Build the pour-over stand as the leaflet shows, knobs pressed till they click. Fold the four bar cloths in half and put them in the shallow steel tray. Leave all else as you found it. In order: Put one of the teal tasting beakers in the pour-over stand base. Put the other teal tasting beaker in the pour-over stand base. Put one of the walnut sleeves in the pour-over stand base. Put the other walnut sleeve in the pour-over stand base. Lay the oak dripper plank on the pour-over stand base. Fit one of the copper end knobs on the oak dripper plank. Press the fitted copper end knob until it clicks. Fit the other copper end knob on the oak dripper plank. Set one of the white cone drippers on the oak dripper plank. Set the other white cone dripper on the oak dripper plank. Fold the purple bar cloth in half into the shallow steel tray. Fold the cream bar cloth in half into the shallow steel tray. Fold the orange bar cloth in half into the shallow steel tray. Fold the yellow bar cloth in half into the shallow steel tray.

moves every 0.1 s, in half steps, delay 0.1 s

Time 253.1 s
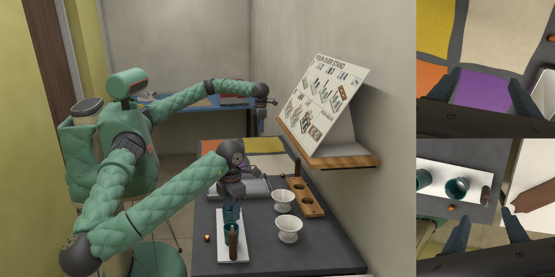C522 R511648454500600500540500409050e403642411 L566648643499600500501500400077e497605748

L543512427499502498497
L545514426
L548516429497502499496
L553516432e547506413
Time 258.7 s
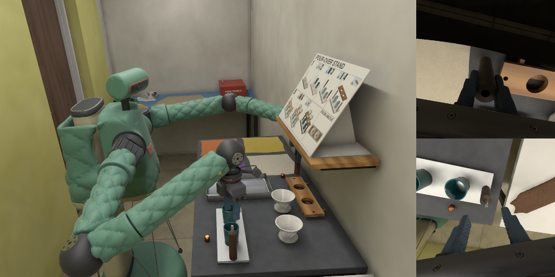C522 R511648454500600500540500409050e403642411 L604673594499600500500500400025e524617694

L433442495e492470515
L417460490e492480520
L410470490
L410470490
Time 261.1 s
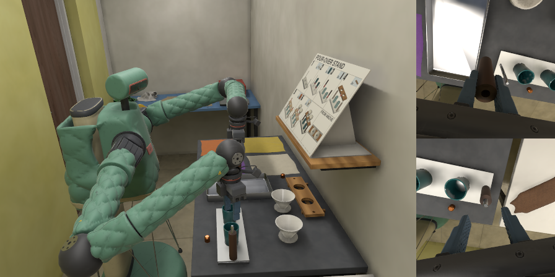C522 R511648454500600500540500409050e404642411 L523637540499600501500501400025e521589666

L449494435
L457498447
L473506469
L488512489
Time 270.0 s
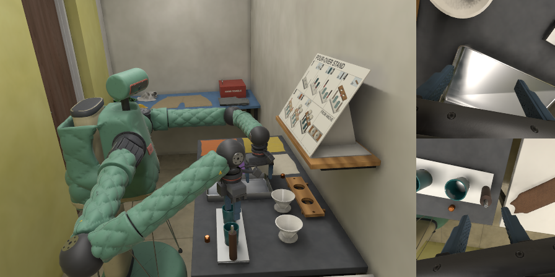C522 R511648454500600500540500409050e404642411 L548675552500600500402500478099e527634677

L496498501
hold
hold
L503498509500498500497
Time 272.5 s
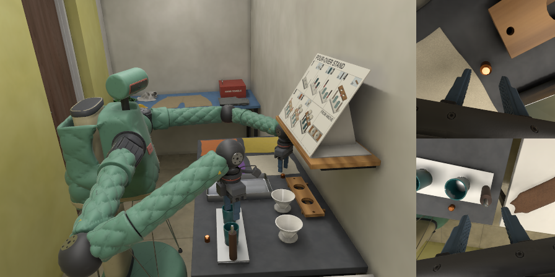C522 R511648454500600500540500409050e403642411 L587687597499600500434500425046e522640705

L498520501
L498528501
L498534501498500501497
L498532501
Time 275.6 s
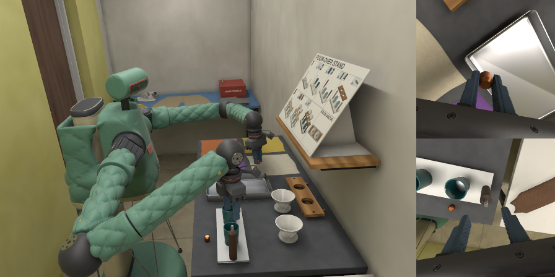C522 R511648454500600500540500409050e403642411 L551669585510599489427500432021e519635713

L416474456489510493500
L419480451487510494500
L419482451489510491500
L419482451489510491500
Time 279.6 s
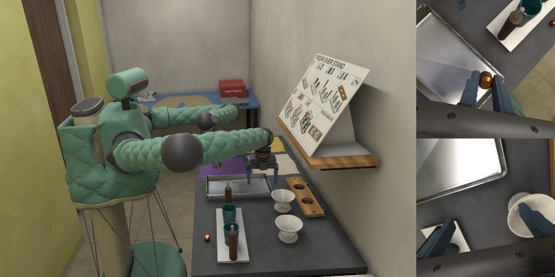C522 R550671540499600500600501496103e473583443 L503658557522591464415500447021e525633694

R506504530501490497500
hold
R497498505500498500500
hold
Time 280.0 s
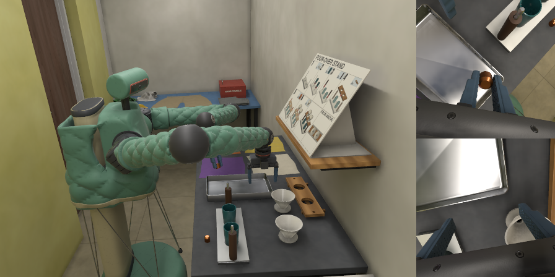C522 R551673545500600500600500503103e478579448 L502658556522591464415500447021e525633693

hold
hold
Re511526496
Re512548485
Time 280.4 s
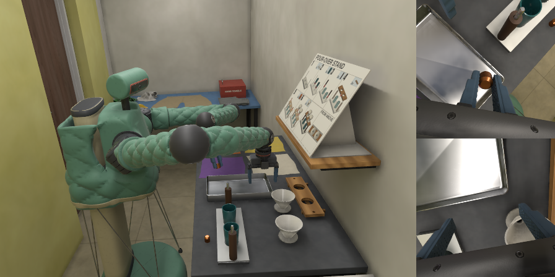C522 R551673545500600500600500503103e479579449 L503658557522591464415500447021e525633694

R498498501e514558485
Re515556487
Re515556489
Re513554489
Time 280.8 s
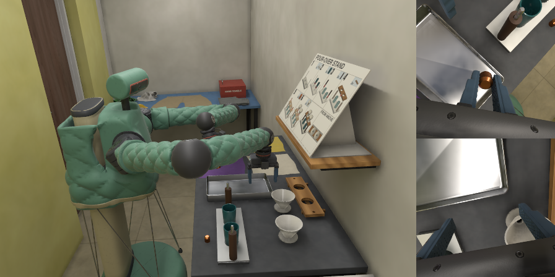C522 R552673545500600500600500503103e480589445 L503658556522591464415500447021e525633694

Re515556493
Re510546492
hold
hold
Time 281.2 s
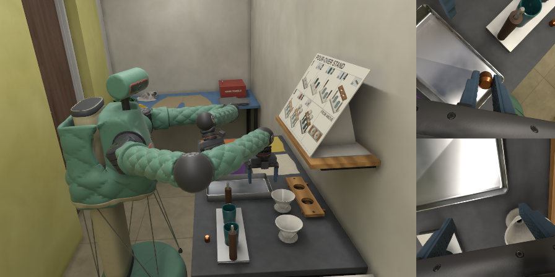C522 R551673545500600500600500503103e481599442 L503658557522591464415500447021e525633694

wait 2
R499496503
Re508512504 L498496501e500516500
Re506518504 Le499518498
R498496501e503520503 Le500518500
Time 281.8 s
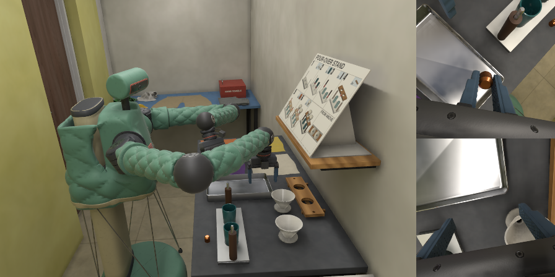C522 R552673545500600500600500503103e481600442 L503658557522591464415500447021e525634694

Re504520505 Le500516500
Re504524505 Le499518498
Re504528505 Le499522498
R497496503e502530506 Le499522498
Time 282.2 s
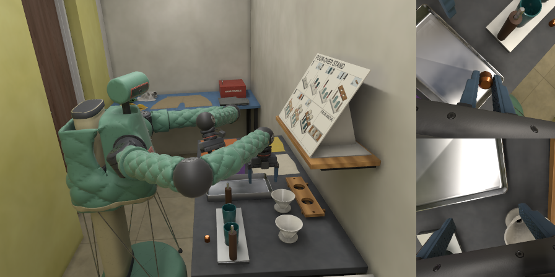C522 R552673545500600500600500503103e480603442 L503658556522591464415500447021e525636693

Re502532506 Le501524497
Re502534506 Le501526496
Re502532506 Le501526496
Re502532506 Le499524496
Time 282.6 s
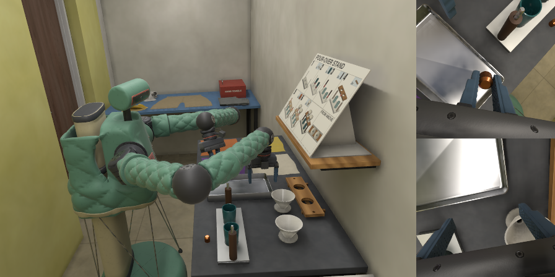C522 R552673545500600500600500503103e479609442 L503658557522591464415500447021e525639692

Re502532506 Le499524496
Re504532507 Le499524496
Re504530507 Le499524498
Re504526505 Le499522498
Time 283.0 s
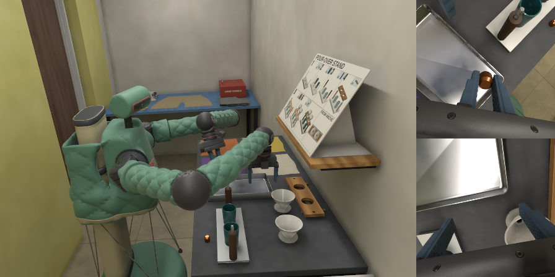C522 R552673545500600501600500503103e478615442 L503658556522591464415500447021e525642691

Re506522504 Le499520498
R498498501e506516504 Le500518500
Re506514504
hold
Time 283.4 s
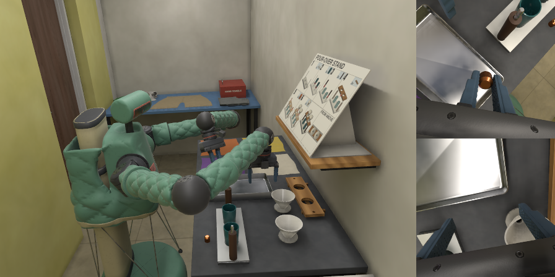C522 R552673545500600500600500503103e477618443 L503657556522591464415500447021e524645690

hold
hold
hold
R501504504
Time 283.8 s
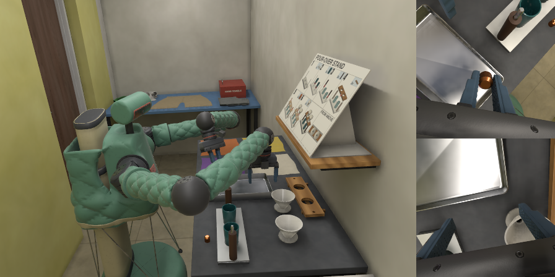C522 R552673545500600500600500503103e477619443 L502657556522591464415500447021e524645690

R508512506e510492511
R517524507e515480520
R527534510e520472527
R538538513e528466539
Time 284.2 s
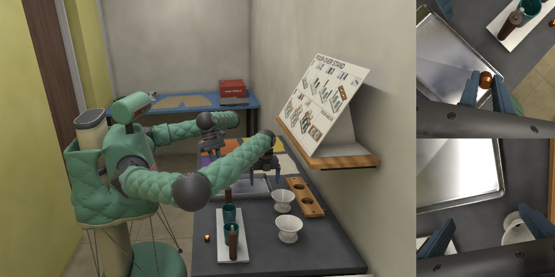C522 R554677546500600500600500503103e478617445 L503657556522591464415500447021e524645690

R550538511e530460547
R560522510e537474547
R566512508e544494543
R567506505e547508539
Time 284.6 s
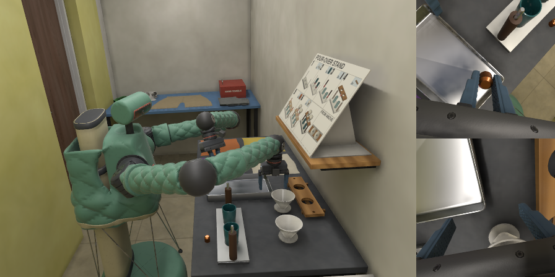C522 R566684548499600500600501503103e483609452 L503658557522591464415500447021e524645690

R569504505e547510539
R569504505e547512541
R571504504e548514543 L497498503
R570508500e545518540
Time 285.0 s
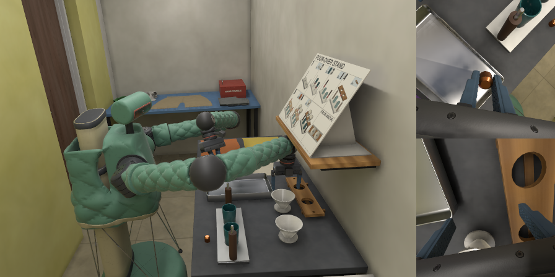C522 R580686548499600500600501503103e490609459 L503658556522591464415500447021e524645690

R568506494e542520537
R560508491
R553506489
R537504492
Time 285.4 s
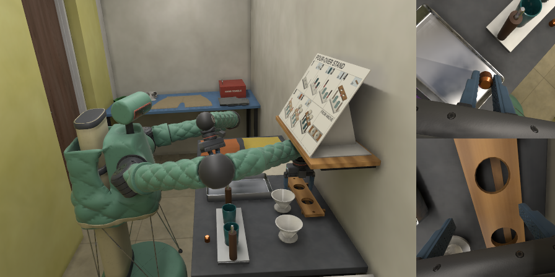C522 R594688547499600501600501503103e497611466 L503658557522591464415500447021e524645690

R522500497
R508496499
hold
hold
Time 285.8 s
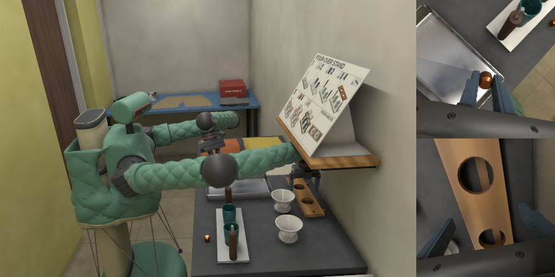C522 R599689546500600500600500503103e500612469 L502658557522591464415500447021e524645690

hold
R498502501
R498506501500500500497
R496514501
R496522501
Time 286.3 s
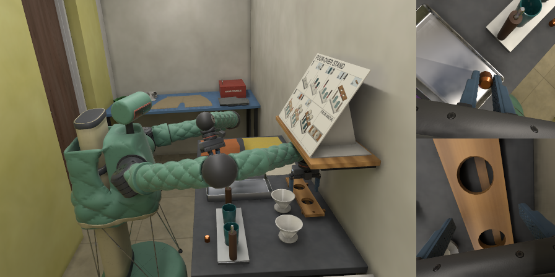C522 R599689546500600500600500503103e500613468 L503658557522591464415500447021e524645690

R496528501497500499500
R498528501
R499518503
R498510501
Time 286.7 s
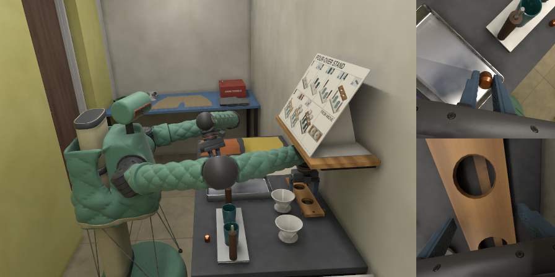C522 R599695546500600500600500503100e501614469 L503658557522591464415500447021e524645690

R496502501500500500497
R496498501500500500497
hold
hold
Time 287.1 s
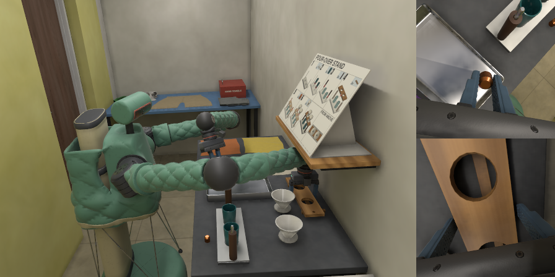C522 R598697546500600500600500503097e501615468 L502658557522591464415500447021e524645690

hold
hold
R499496503500500500460
R499496503500500500460
R498496501500500500460
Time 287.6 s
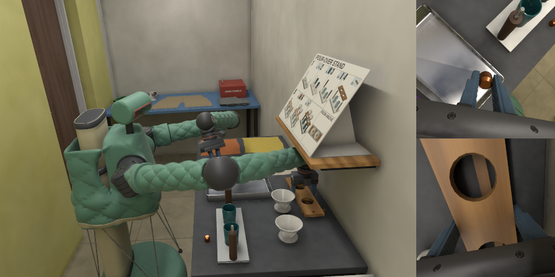C522 R598697546500600500600500503079e501615468 L502658557522591464415500447021e524645690

R498496501499500498490
R498496501499500498490
R498496501500502500490
hold
R497496503500500500500
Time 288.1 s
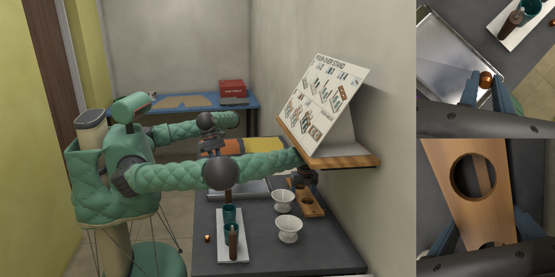C522 R599697546500600500600500503079e501615468 L502658557522591464415500447021e524645690

R497496503
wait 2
R499488503
R498478507
R494470521
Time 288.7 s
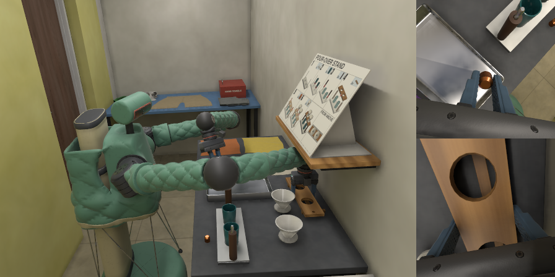C522 R598697546500600500600500503079e501615469 L503658557522591464415500447021e524645690

R490468541e519500525
R485476564
R482486580
R482492586
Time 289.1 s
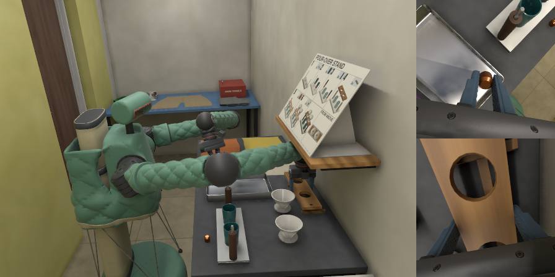C522 R597692553500600500600500503079e502612472 L502658557522591464415500447021e524645690

R481492588
R473488583
R464484577e521498539
R449476568e515498527
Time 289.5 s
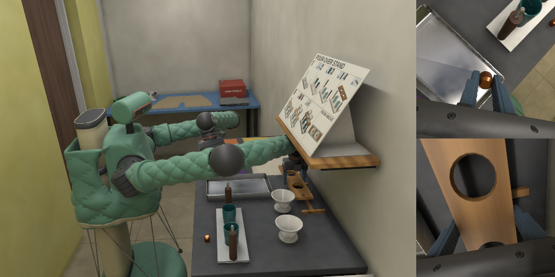C522 R593691570500600500600500503079e506609481 L503658557522591464415500447021e524645690

R439472552e506496513
R429466534e493488498
R422466519e485488486
R420462505e477486476
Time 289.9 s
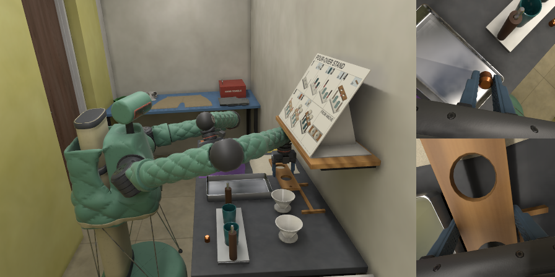C522 R581686582501600500600499503079e506605483 L502658557522591464415500447021e525645690

R419460497e474486473
R422458492e472486471
R424458485e468486466
R435458469e465492459
